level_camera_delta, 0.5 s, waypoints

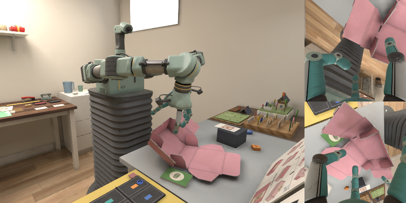R 93 252 672, -10 97 20, 8 -20 98, 102, tips 0 -34 146, 95 55 129, -29 17 146. L 137 248 951, -19 95 26, 37 31 -87, 108, tips 0 85 146, 17 -9 108, -71 -41 146. Base. Camera 1236, 0 22 97, 100 -1 0

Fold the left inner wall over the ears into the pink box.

R499501498500500500499t500500500i500500500m500500500 L462529392516478519499t500500500i500500500m500500500 B500500500
